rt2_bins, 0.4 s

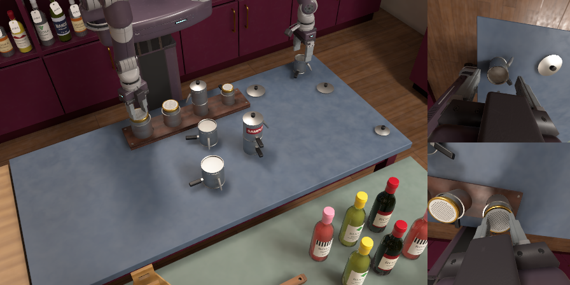R 294 -181 941, 0 0 -100, 34 -94 0, 43. L 243 554 910, 0 0 -100, 100 -5 0, 79. Base. Camera 1462 -378 1972, -64 26 -73, 43 90 -5

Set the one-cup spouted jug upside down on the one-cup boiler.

0 127 128 145 128 128 128 140 128 127 109 129 129 128 134 128 128 128
